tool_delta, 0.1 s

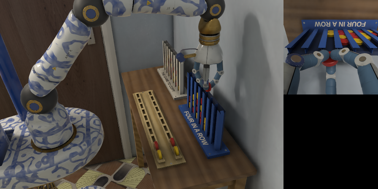R 175 443 711, 0 100 0, 32 0 95, 8, tips 0 -11 145, 9 3 144, -12 8 146. Base. Camera 1425, -5 54 84, 100 9 0

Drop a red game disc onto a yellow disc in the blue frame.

R495503515500499500492t500503498i495501498m509495496 B500500500
